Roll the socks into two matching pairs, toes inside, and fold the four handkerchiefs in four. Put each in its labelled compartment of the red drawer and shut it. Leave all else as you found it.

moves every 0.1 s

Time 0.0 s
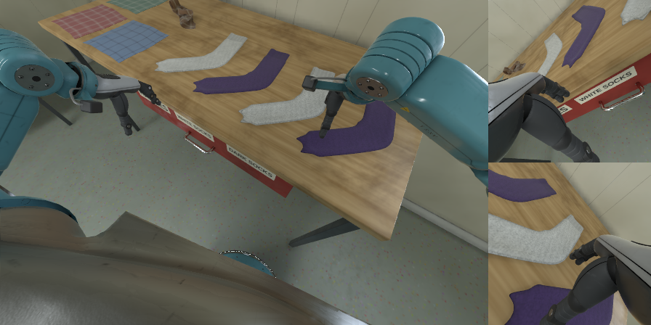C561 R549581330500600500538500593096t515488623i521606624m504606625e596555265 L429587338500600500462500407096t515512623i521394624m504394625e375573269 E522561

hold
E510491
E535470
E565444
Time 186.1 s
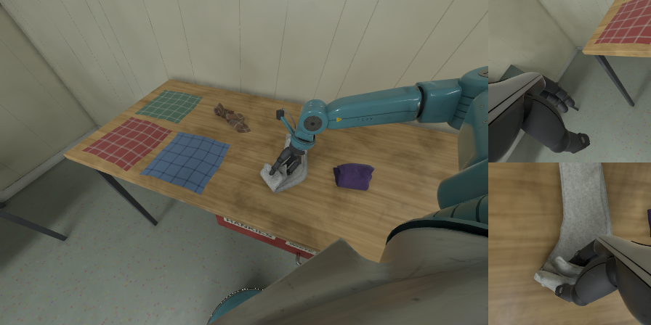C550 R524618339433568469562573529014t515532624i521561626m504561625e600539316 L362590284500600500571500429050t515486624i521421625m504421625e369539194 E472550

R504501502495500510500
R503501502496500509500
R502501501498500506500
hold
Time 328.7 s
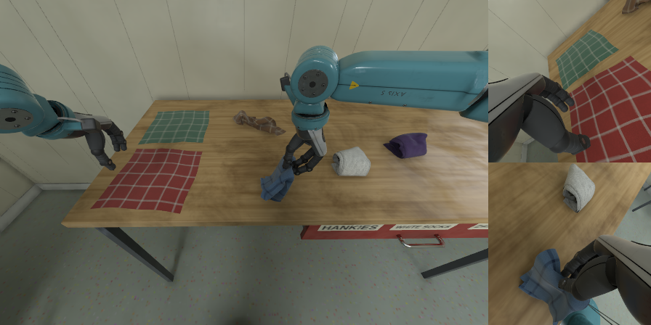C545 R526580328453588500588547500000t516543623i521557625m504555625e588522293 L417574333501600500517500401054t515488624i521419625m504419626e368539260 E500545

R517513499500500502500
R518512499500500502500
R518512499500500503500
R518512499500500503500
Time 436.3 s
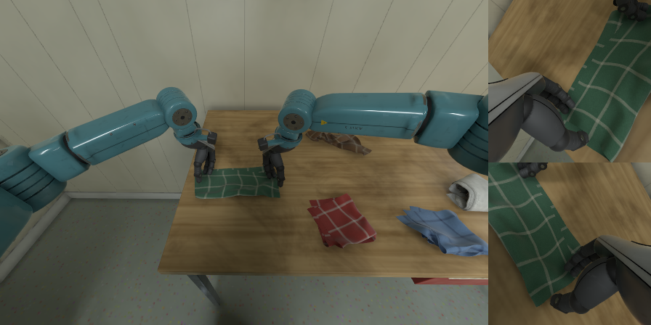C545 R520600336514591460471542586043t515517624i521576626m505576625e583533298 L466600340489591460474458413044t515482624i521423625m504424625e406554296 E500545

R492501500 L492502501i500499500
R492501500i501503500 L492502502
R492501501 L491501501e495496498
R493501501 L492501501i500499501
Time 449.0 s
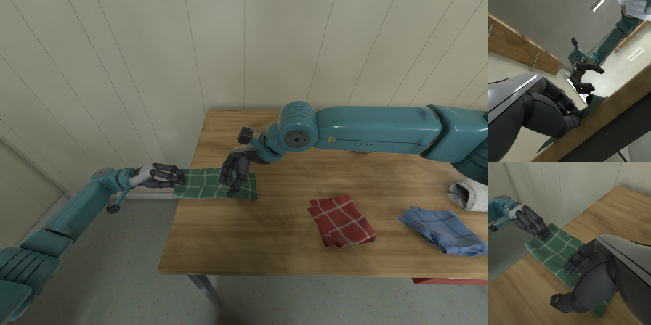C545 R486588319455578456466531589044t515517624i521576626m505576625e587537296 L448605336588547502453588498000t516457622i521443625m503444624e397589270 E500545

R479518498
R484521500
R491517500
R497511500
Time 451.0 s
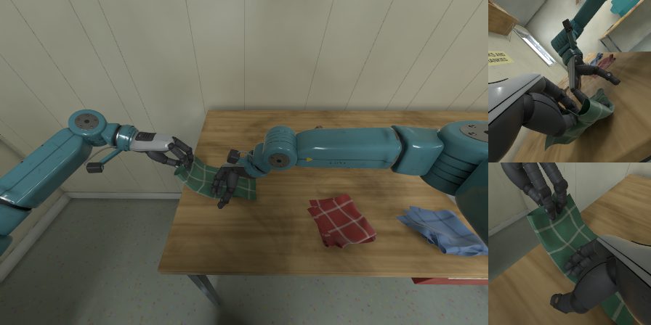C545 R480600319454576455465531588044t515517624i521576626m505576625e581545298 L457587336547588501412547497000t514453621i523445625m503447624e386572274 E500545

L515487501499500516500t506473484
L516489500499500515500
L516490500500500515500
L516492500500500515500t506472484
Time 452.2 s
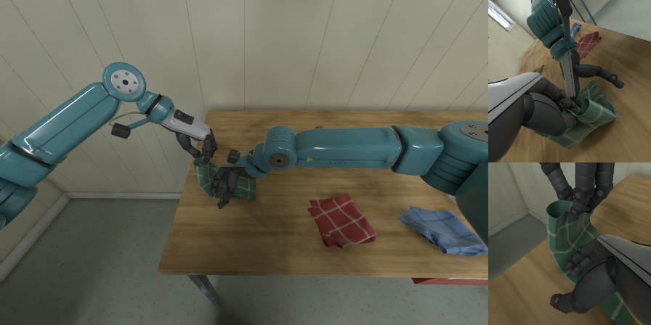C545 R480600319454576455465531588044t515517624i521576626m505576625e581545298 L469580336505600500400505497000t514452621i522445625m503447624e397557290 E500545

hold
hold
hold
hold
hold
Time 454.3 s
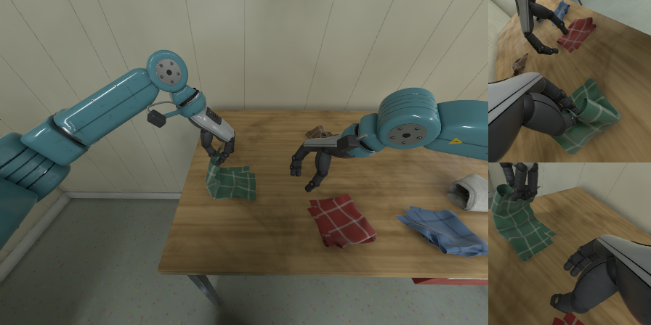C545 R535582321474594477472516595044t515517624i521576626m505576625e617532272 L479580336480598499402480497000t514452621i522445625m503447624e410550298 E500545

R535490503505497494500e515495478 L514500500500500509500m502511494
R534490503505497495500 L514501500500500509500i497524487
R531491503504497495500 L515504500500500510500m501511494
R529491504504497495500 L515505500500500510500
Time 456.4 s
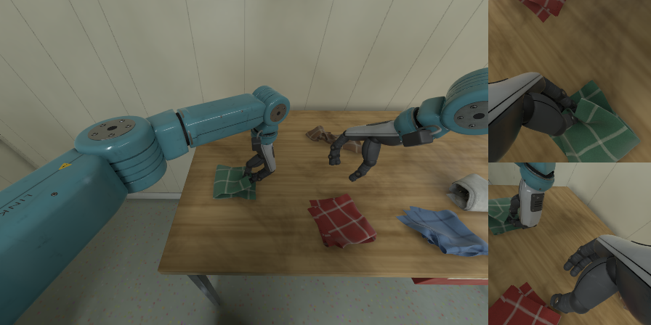C545 R557576323486598486467509594044t515517624i521576626m505576625e625532258 L498599336434575498425434497000t515451621i523445625m504446625e453545301 E500545

L500500499
L501501497
L502501496
L502500496
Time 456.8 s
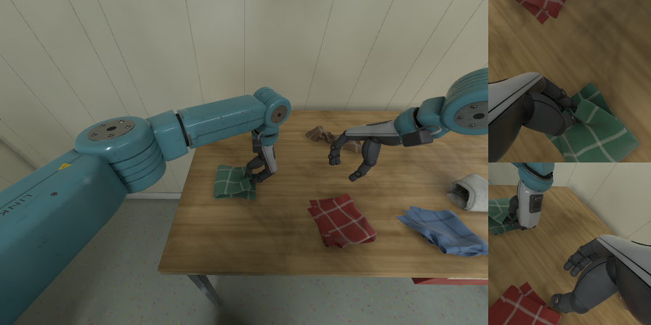C545 R557576323486598486467509594044t515517624i521576626m505576625e625532258 L499599335434575498425434497000t515451621i523445625m504446625e453545301 E500545

L502500496t505476486i496522489m500510494
L501499498500500499500t503488494i497514494m500506497
L501499499500500498500t501507502i498501499m500497500
L501498500500500498500t501514503i498496500m501494500
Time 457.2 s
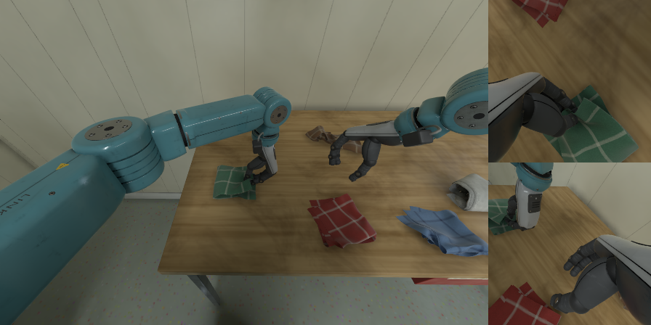C545 R557576323486598486467509594044t515517624i521576626m505576625e625532258 L499599334435576498424435497000t514454622i522444625m504444625e452545302 E500545

L501498500500500498500t502516504i499496500
L500498500500500498500t502517502i499493500m501493500
L500499500500500497500t500507501i500495500m500496501
L500499500t500504500i500495500m500495501
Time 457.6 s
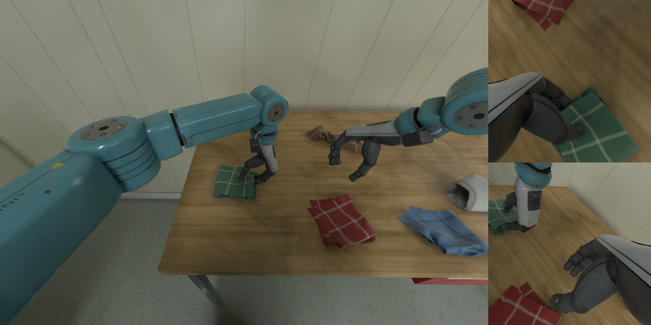C545 R557576323486598486467509594044t515517624i521576626m505576625e625532258 L500598334438578498422438498018t516471625i521438625m504437625e450545302 E500545

L500498500500500498500t499502500i500496500
L501498500500500498500t500503500i500495500m500496500
L501498500500500497500t500503500
L500499500500500497500t500505500i500495500m500495500
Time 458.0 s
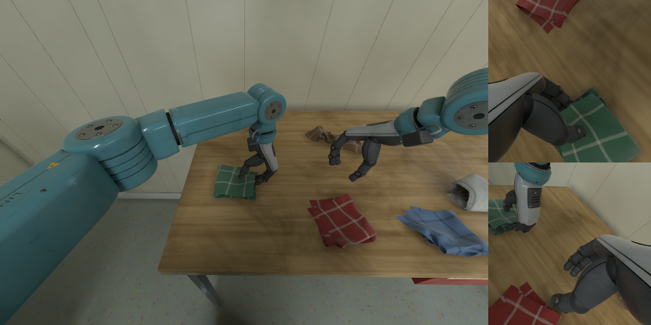C545 R557576323486598486467509594044t515517624i521576626m505576625e625532258 L500597334441580498420440498026t515473625i521432625m504433626e448545302 E500545

L500499500
hold
L501498500500500499500t500503500i500498500m500498500
L503496500500500496500
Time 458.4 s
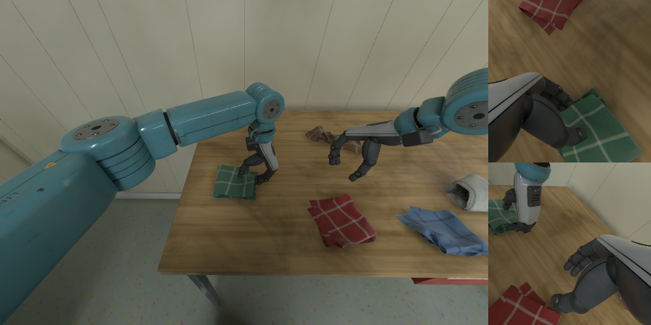C545 R557576323486598486467509594044t515517624i521576626m505576625e625532258 L500597334442582498418442498034t515477624i521429625m504429626e447545302 E500545

L505494500500500494500t500503500i500497500m500497500
L506493500500500494500
L506493500501500494500t500503500i500497500m500497500
L506493500501500494500
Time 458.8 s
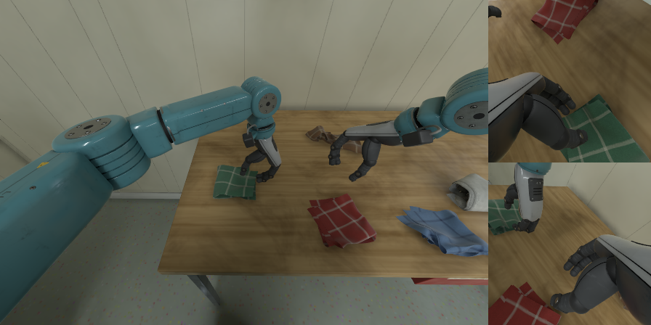C545 R557576323486598486467509594044t515517624i521576626m505576625e625532258 L503594334450587499413450497040t515480624i521426625m504426626e445545303 E500545

L503491500500497493500
L498487500501492491500
L493483501502488490500e473494502
L491481501502487490500e471494500
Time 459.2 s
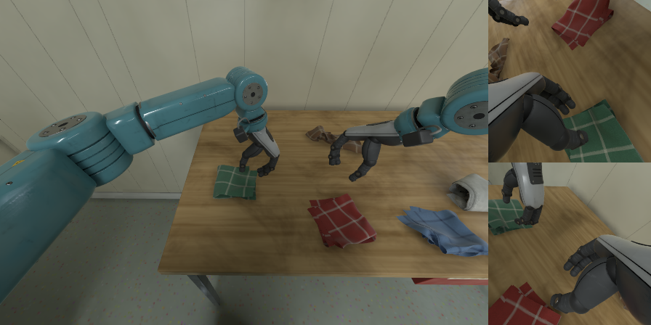C545 R557576323486598486467509594044t515517624i521576626m505576625e625532258 L502588334462592495409462485041t515481624i521425625m504425626e437544303 E500545

L491480501501487490500
L491481501501487490500
L488484501502486491500
L483489499503484494500
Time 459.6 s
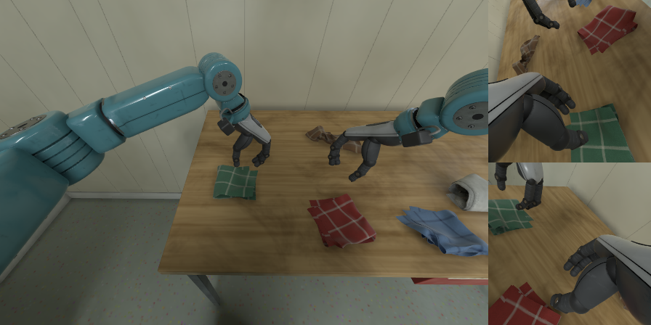C545 R557577323486598486467509594044t515517624i521576626m505576625e625532258 L498581335477597492409475465041t515481624i521425625m504425626e425543303 E500545

L478493497503482496500
L476495497504482497500
L475495497504482497500t500501500i500499500m500499500
L475495497503482496500
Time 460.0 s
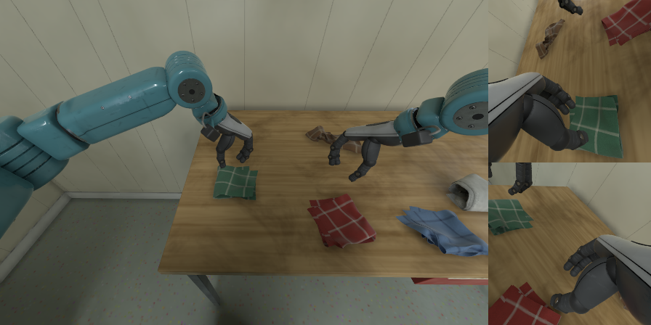C545 R557577323486598486467509594044t515517624i521576626m505576625e625532258 L488579333484598492421483441042t515481624i521424625m504425626e412544299 E500545

L476495497503482496500
L476496497503482497500
L476495497503481497500
L476495497504481497500
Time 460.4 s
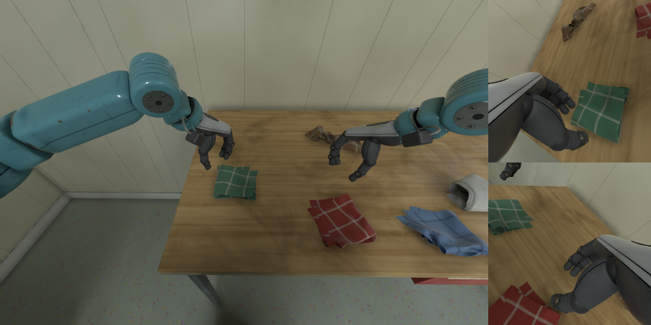C545 R557577323486598486467509594044t515517624i521576626m505576625e625532258 L478577332492599494440490421043t515482624i521424625m504424626e401544295 E500545

L476495497504482497500e478496488
L476495496503482497500
L476495496503482497500t500501500
L476495497504482497500
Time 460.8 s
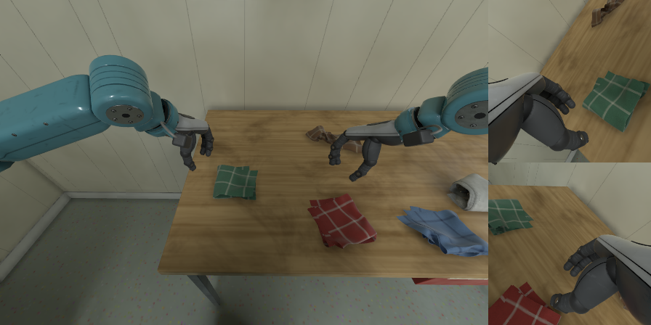C545 R557576323486598486467509594044t515517624i521576626m505576625e625532257 L468574331498600498463498407043t515482624i521424625m504424626e392543289 E500545

L481496497503485497500
L490498499
L497500500500498500500
hold
hold
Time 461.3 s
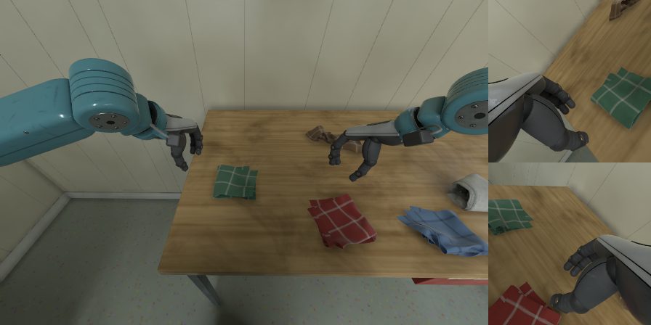C545 R557576323486598486467509594044t515517624i521576626m505576625e625532257 L464574330501600500472500404044t515483624i521424625m504424626e388543286 E500545

L514501502495500501500
L527502505491500503500
L535505507488501504500
L536507507487500504500
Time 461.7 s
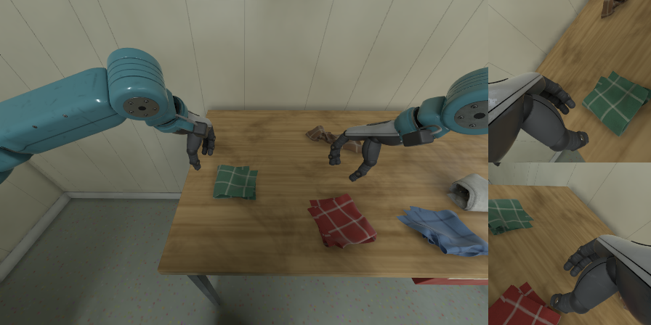C545 R557576323486598486467509594044t515517624i521576626m505576625e625532257 L473575331497599489472488405044t515483624i521424625m504424626e399542294 E500545

L534511506485500504500
L531514506485500504500
L525518506485500504500e538500512
L520521505485500504500
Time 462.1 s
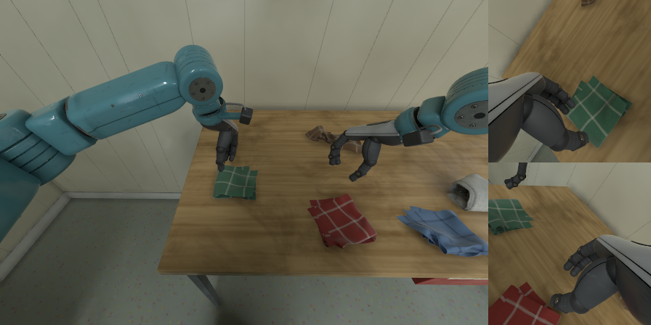C545 R557576323486598486467509594044t515517624i521576626m505576625e625532258 L486580333490594467474465410044t515483624i521424625m504424626e417542301 E500545

L512523503487500504500
L506525502489500503500
L502528501494500501500
L501530500
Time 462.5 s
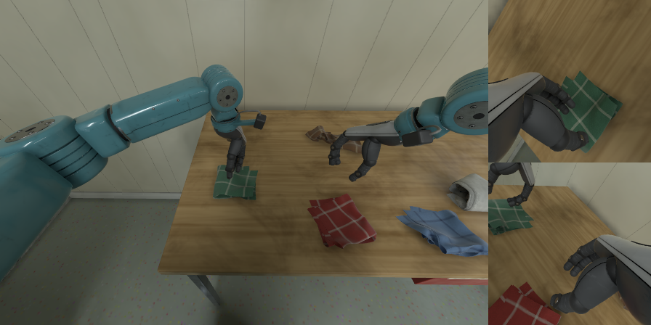C545 R557576323486598486467509594044t515517624i521576626m505576625e625532258 L490591334486587452476450417044t515483624i521424625m504424626e426546302 E500545

L500524500
L500514500
L499509500
L499508500
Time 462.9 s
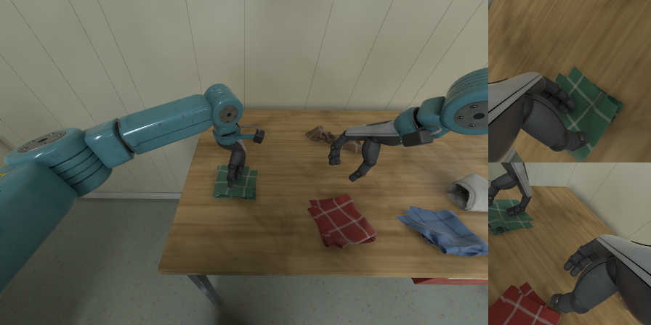C545 R557576323486598486467509594044t515517624i521576626m505576625e625532258 L490598334487587452476450417044t515483624i521424625m504424626e426550302 E500545

hold
L501501500
L503500497
L505500493m500499499
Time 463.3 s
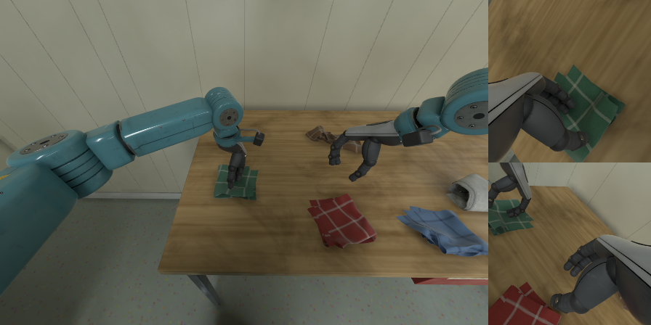C545 R557576323486598486467509594044t515517624i521576626m505576625e625532258 L490600333487587452476451417043t515483624i521424625m504424626e426551302 E500545

L506500490
L506500489i501499500m500499500
L507501488
L508501488
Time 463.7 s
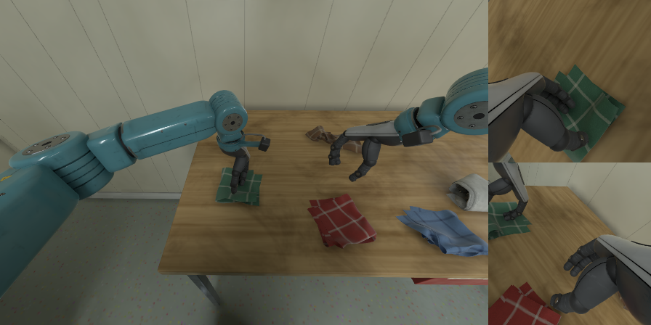C545 R557576323486598486467509594044t515517624i521576626m505576625e625532258 L493600329487587452476451416044t515483624i521424625m504423625e426552302 E500545

L509500487i500499500e503498501
L509500486
L509500485
L509501485i500499501
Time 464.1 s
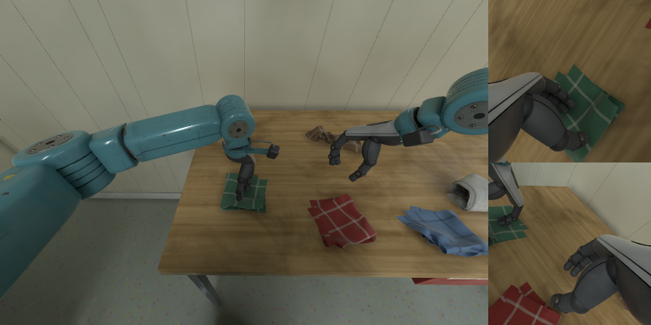C545 R557576323486598486467509594044t515517624i521576626m505576625e625532258 L497599323487587453476451416044t515483624i521424625m504423625e427551302 E500545

L509500485
L509500485
L509501485
L510501484
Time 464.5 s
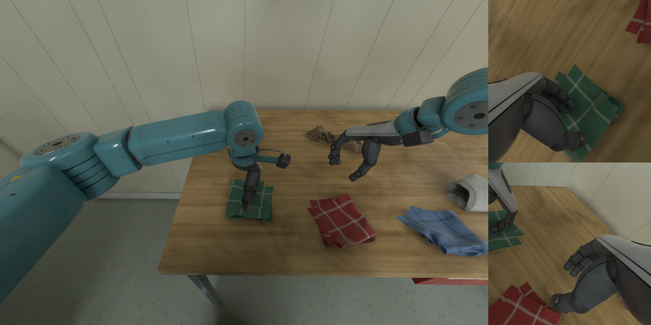C545 R557576323486598486467509594044t515517624i521576626m505576625e625532258 L500599316487587453476451416044t515483624i521424626m504423625e429552302 E500545

L510501484
L510501484i500498500
L509501485
L509501485i500498499
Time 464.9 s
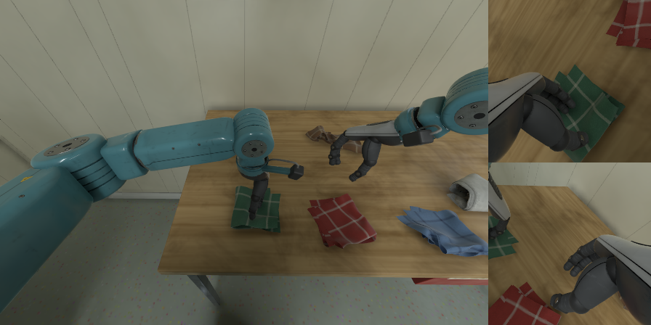C545 R557576323486598486467509594044t515517624i521576626m505576625e625532258 L504599310487587453476451416044t515483624i521424626m504423625e432553302 E500545

L509501485
L509501486
L509500487
L508500487
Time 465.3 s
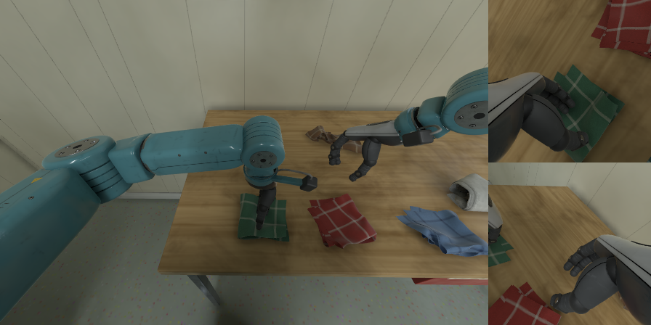C545 R557576323486598486467509594044t515517624i521576626m505576625e625532258 L508599304487587453476451416045t515483624i521423625m504423625e436554302 E500545

L507500488
L507500489i500500501
L507501490
L506499491e506496500
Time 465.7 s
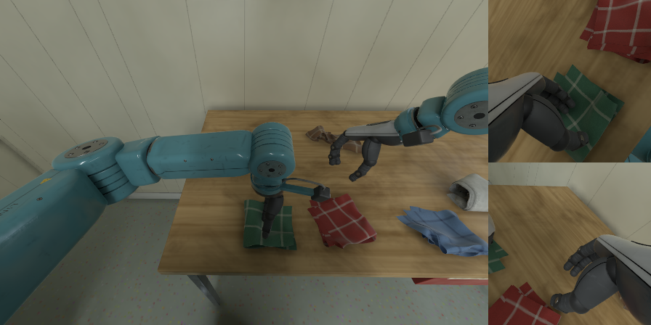C545 R557576323486598486467509594044t515517624i521576626m505576625e625532258 L511599299487587453476451416044t515483624i521424625m504423625e438554302 E500545

L503490494e504490501
L501479498e502481503
L500474500e501475504
L500475501i500501500e501477503
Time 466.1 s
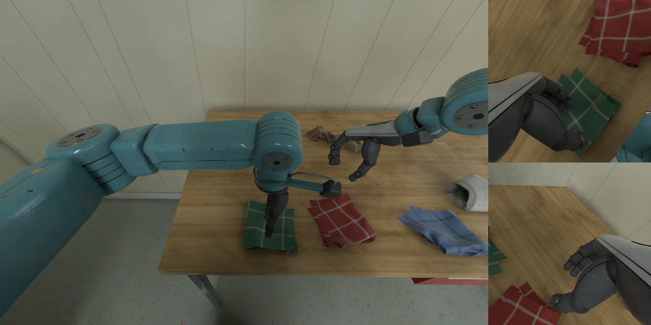C545 R557576323486598486467509594044t515517624i521576626m505576625e625532258 L512592297487587453476451416045t515483624i521423626m504423625e439547303 E500545

L500484500
hold
hold
hold
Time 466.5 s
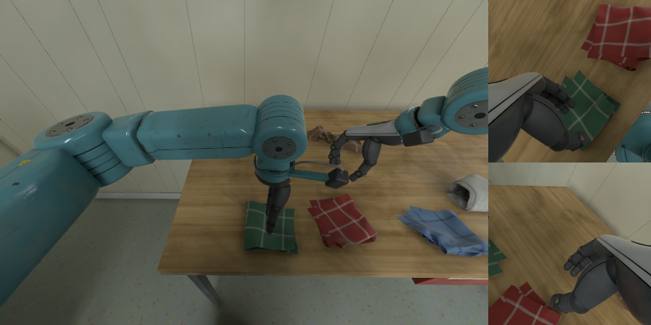C545 R557576323486598486467509594044t515517624i521576626m505576625e625532257 L512588297487587452476451417044t515483624i521424626m504423625e439544303 E500545

R497500506501501499500 L501487508e501483500
R495500513501503498500 L502475516e502472500
R494500517501504498500 L500475521
R493501519501504498500 L497482523502499500500
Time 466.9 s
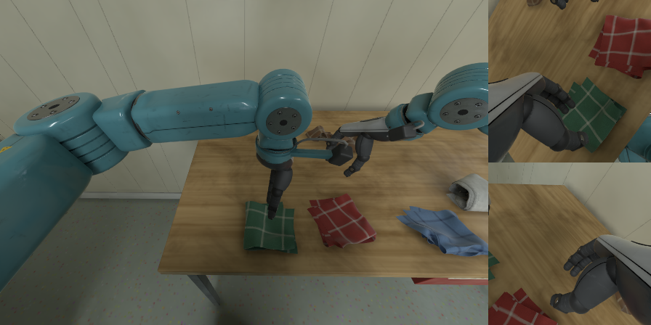C545 R555576328488598487471509595044t515517624i521576626m505576625e623531262 L512581303487587452476450417044t515483624i521424626m504423625e440536303 E500545

R492500521502504498500 L493489527505497500500
R492500522502505498500 L490494529507496499500
R491500522502505498500e487494518 L486497531509496499500
R491500524502505498500e485493519 L484497534510495499500
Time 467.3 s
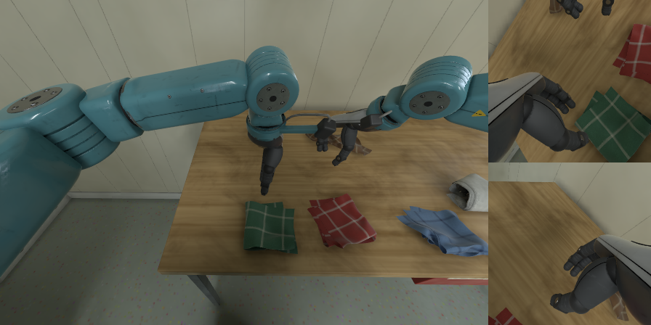C545 R552576337490599490477507597044t515517624i521576626m505576625e618529270 L508577315490591460480459411044t515483624i521424626m504423625e436534303 E500545

R491499525502505497500e484493519 L481498536510495498500
R491500525502506497500 L478498538510495498500
R490500525502506497500 L474498539510495499500
R490500525503505497500 L472498539510495499500
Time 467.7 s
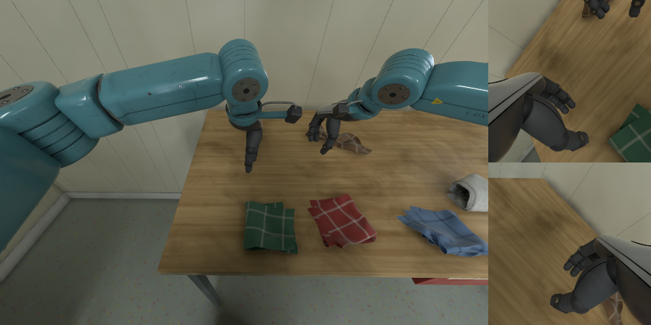C545 R548576348494600493486506599044t515517624i521576626m505576625e610527278 L500577332494596473486472405044t515483624i521424626m504423625e428533303 E500545

R490500525503505498500 L469499540510495499500
R491500524502505498500 L467500540509495499500
R491500524502505498500 L465500540509495499500
R491500523502505498500 L464500539509496499500
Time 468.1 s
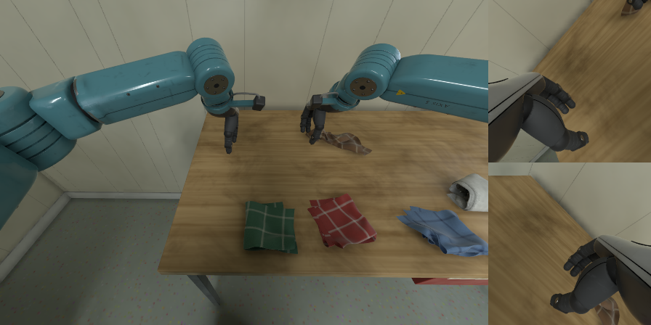C545 R545576359496600496493503600044t515517624i521576626m505576625e602526286 L486576350498599486492486401044t515483624i521424626m504423625e419535301 E500545

R492500521502505498500 L463500537509496499500
R493500519502504498500 L463500536508496499500
R494500517502504498500 L465500533507496499500
R495500515502503498500 L469500528506497499500
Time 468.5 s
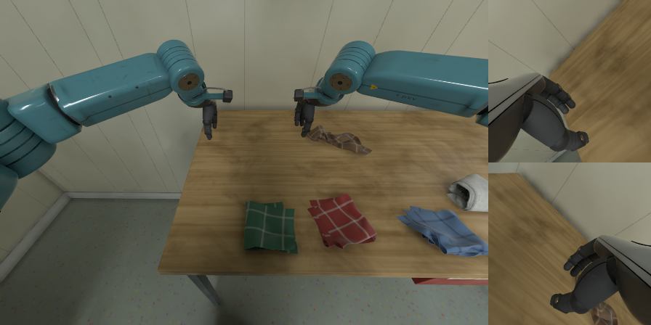C545 R542576367499600499500501600044t515517624i521576626m505576625e594526291 L471576366500600497498497400044t515483624i521424626m504423625e412537299 E500545

R497500509501502499500 L481500517
hold
R500500500 L500499500501500500500
hold
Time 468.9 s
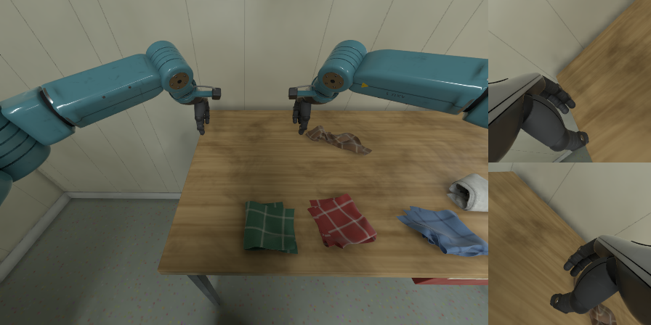C545 R541576370500600499501501600044t515517624i521576626m505576625e592526292 L466576370500600500499500400044t515483624i521424626m504423625e409538299 E500545

hold
hold
hold
B499498500
B499490500
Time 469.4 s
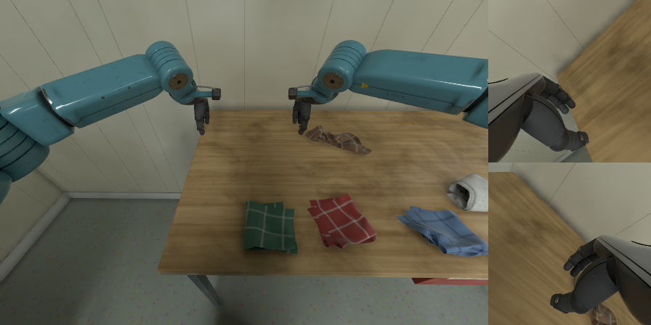C545 R541576370500600500501500600044t515517624i521576626m505576625e592526292 L466576370500600500499500400044t515483624i521424626m504423625e410538298 E500545

B499478499
B499466499
B499456498
L501500500 B499448498
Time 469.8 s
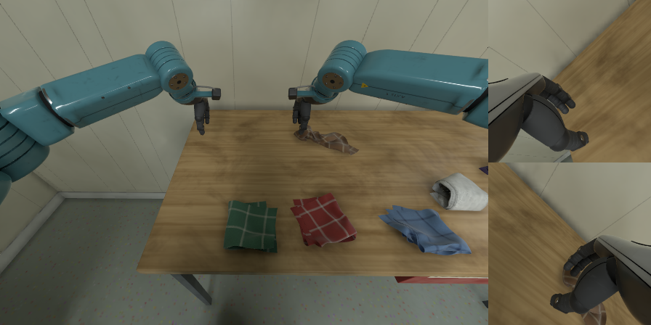C545 R541576370500600500501500600044t515517624i521576626m505576625e592526292 L466576370500600500499500400044t515483624i521424626m504423625e410538298 E500545

B498442498
B498438498
B498437498
B498438498
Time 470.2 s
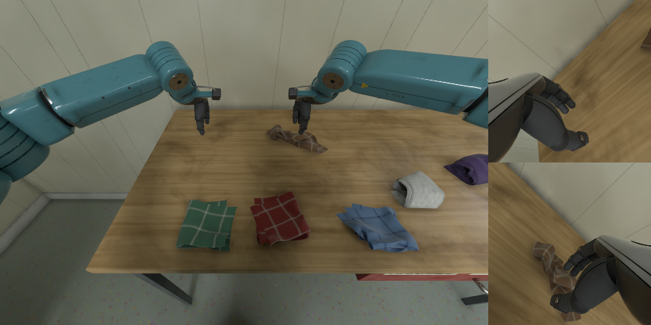C545 R541576370500600500501500600044t515517624i521576626m505576625e592526292 L466576370500600500499500400044t515483624i521424626m504423625e409538299 E500545

B498441498
B498445499
B498452499
B499461499
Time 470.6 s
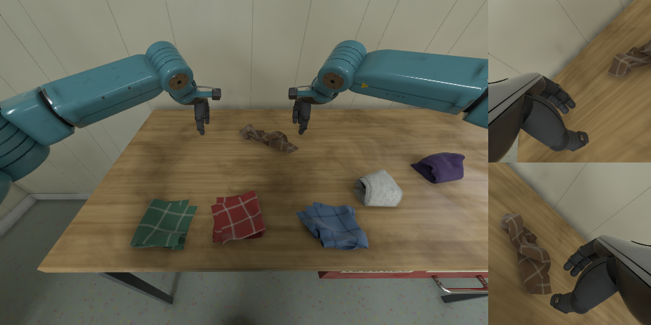C545 R541576370500600500501500600044t515517624i521576626m505576625e591526292 L466576370500600500499500400044t515483624i521424626m504423625e409538298 E500545

B499471499
B500482499
B500493499
hold
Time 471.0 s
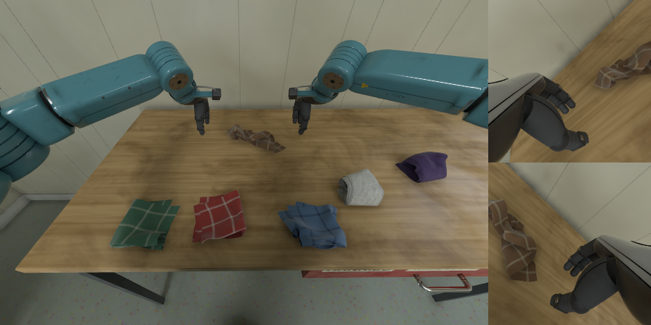C545 R541576370500600500501500600044t515517624i521576626m505576625e591526292 L466576370500600500499500400044t515483624i521424626m504423625e409538298 E500545

hold
hold
hold
hold
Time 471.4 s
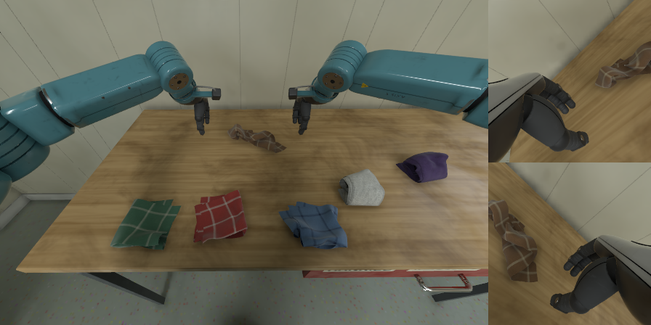C545 R541576370500600500501500600044t515517624i521576626m505576625e592526292 L466576370500600500499500400044t515483624i521424626m504423625e409538299 E500545

hold
hold
B501491500
B502476499
B503464498
